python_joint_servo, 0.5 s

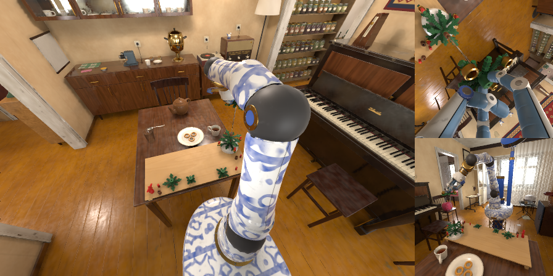R joints 29 12 26 94 -46 62 80, 548 -196 401, 28 -58 -76, 30 -70 65, 26, tips 0 28 102, 16 7 147, -16 7 147. Torso joints 513. Base. Head -18 47. Camera 16 126 778, 65 -21 -73, -31 -95 0
arm.servo_j([0.509, 0.205, 0.461, 1.635, -0.804, 1.073, 1.390])
arm.gripper.move(0.026)
arm.move_thumb(0.000, 0.028, 0.102)
arm.move_index(0.016, 0.007, 0.147)
arm.move_middle(-0.016, 0.007, 0.147)
torso.move(0.513)
base.move(0.000, 0.000, 0.000)
head.move(-0.313, 0.820)

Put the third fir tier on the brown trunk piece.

arm.servo_j([0.554, 0.229, 0.526, 1.668, -0.860, 1.073, 1.455])
arm.gripper.move(0.011)
arm.move_index(0.006, 0.005, 0.144)
arm.move_middle(-0.006, 0.005, 0.144)
